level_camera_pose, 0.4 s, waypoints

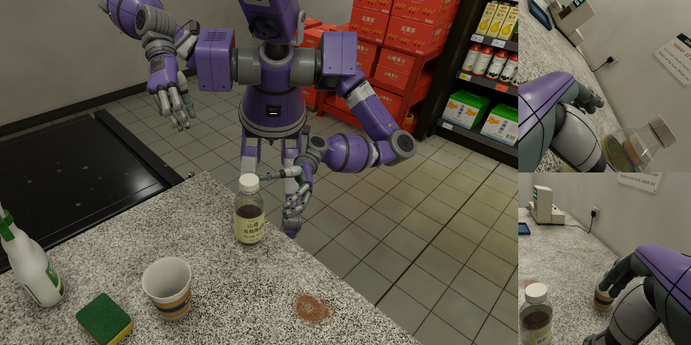R -150 371 633, 36 91 -22, -8 -21 -97, 58, tips 15 11 124, 24 83 125, 6 83 125, -10 40 66. L 43 535 581, -87 0 -49, -49 0 87, 96, tips 15 12 123, 21 -106 124, 4 -106 125, -13 -107 122. Camera 658, 1 64 77, 100 -1 0
R462593408536591478492479403058t500500500i500500500m500500500r500500500 L511634395413500451451500587096t500500500i500500500m500500500r500500500

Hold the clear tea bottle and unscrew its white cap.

R462593408536591478492479402057r500500499 L495641385413500450450500587096
